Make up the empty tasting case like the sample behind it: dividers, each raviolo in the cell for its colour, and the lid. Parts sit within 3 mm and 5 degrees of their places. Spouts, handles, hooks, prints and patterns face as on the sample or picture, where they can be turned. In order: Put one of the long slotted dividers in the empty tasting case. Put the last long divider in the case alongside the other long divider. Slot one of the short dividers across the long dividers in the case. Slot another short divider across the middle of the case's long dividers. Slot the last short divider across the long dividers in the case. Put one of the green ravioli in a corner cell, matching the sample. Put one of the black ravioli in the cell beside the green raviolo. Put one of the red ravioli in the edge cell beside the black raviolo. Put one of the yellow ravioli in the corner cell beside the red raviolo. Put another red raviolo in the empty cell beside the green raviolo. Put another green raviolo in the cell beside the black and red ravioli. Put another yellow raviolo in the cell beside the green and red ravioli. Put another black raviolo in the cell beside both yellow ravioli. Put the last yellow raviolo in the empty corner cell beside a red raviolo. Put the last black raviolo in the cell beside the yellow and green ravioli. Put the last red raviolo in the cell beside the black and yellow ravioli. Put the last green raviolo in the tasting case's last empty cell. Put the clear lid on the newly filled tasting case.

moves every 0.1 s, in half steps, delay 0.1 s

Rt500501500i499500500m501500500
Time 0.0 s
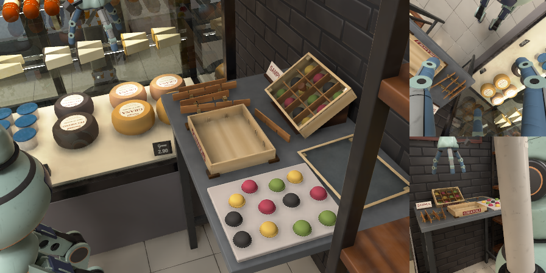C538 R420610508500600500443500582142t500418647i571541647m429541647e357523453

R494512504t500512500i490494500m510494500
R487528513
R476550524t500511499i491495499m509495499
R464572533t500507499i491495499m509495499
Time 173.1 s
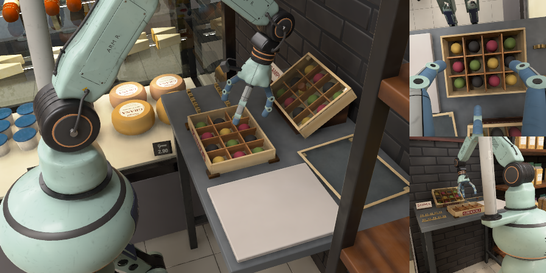C538 R515657478468594491532520593123t500430647i560535647m440535647e473546451

R567510464495522489500t500506500i490494500m511494500
R569510463495522489500t500506500i490494500m511494500
R569510463497522488500t500507500i490494500m510494500
R568512461497522488500t500507500i490494500m511494500
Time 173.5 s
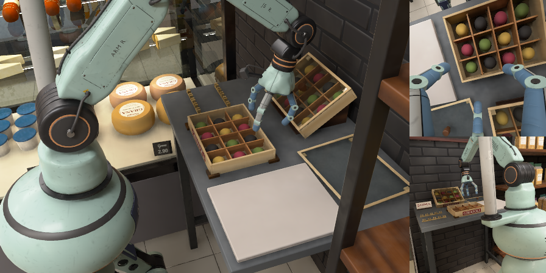C538 R530659470473596493548520585100t500438647i549528647m452528646e479550448

R568512461497522488500t500508500i490494500m511494500
R569512463497522488500t500508500i490494500m510494500
R569512463498522490500t500509500i490494500m510494500
R569510463498522490500t500509500i489494500m510494500
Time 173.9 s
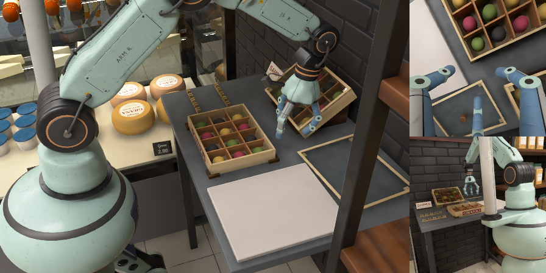C538 R546662462480598495564517575075t500447647i538522647m464521647e485556444

R568510461497522488500t500511500i489494500m510494500
R566512462499522487500t500512500i489494500m510494500
R567512464500522489500t500512500i495497500m504497500
R567510464500522489500t500512500i495497500m504498500
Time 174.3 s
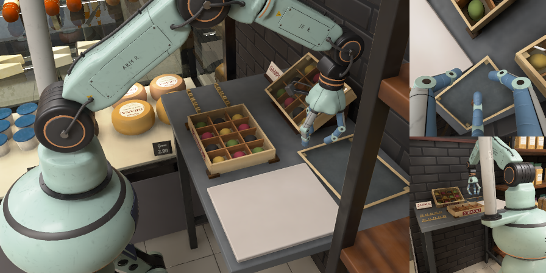C538 R561664454487599497577512563049t500461647i525515647m476514647e492563441

R567510464500522489500t500512500m502499500
R565510465500522489500t500506498i490494497m510494497
R560512467500524489500t500504500i499499500m501499500
R550510474502524490500t500508497i491495496m509495496
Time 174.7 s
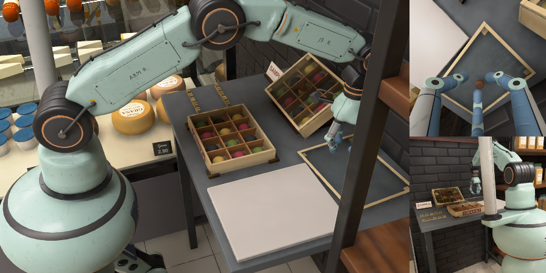C538 R576667446494600498587507549032t500473646i519511646m481511646e499573437

R540510478502522490500t500515495i484491492m515491492
R528508483501516493500t500501501i503502501m497502501
R516508491500508496500
R507506497500504496500
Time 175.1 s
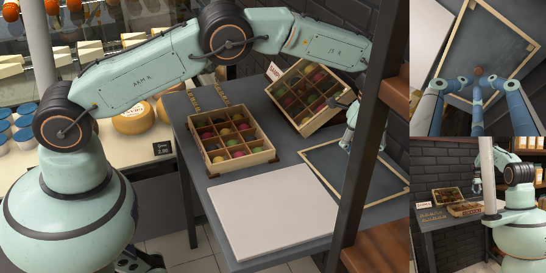C538 R584669442499600500593501536016t500481644i513507643m487507643e502579434

hold
R500498500500500500500
hold
hold
